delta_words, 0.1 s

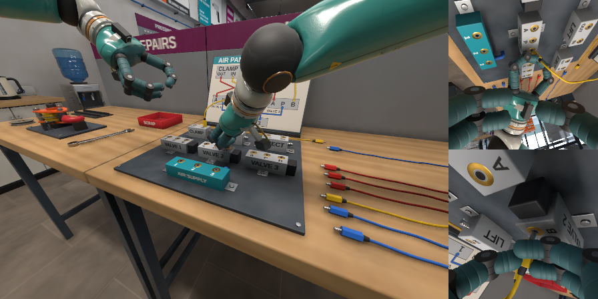R 12 147 371, -19 70 69, -79 31 -53, 0, tips 0 -10 130, 12 0 128, -12 12 131. L -126 25 355, 74 66 -11, 40 -30 86, 20, tips 0 19 129, 12 -17 130, -12 -18 131. Base. Head 0 26. Camera 1060, 0 43 90, 100 0 0

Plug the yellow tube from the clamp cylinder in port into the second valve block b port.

R down 5 near 1t500506496i500499499m500488494 L right 0 open 1t500500500i500500500m500500500 B500500500
